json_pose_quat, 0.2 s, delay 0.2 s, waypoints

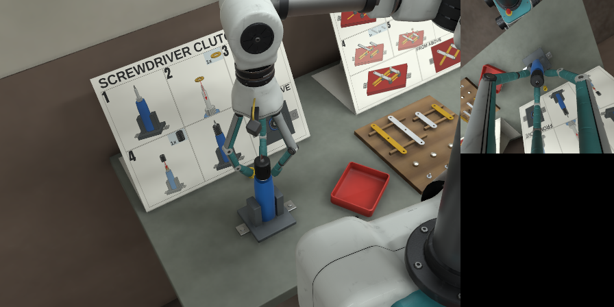R 433 10 161, 0 0 -100, 82 57 0, 37, tips 0 -25 199, 22 13 200, -22 12 199. Camera -134 211 816, 68 -17 -71, -34 -93 -10
{"arm": {"position": [0.433, 0.010, 0.161], "rotation": [0.001, -0.463, -0.887, 0.000], "gripper": 0.037, "thumb": [0.000, -0.025, 0.199], "index": [0.022, 0.013, 0.200], "middle": [-0.022, 0.012, 0.199]}}

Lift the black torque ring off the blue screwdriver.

{"arm": {"rotation": [0.001, -0.689, -0.724, 0.000], "gripper": 0.038, "thumb": [0.000, -0.024, 0.200], "index": [0.022, 0.012, 0.200]}}
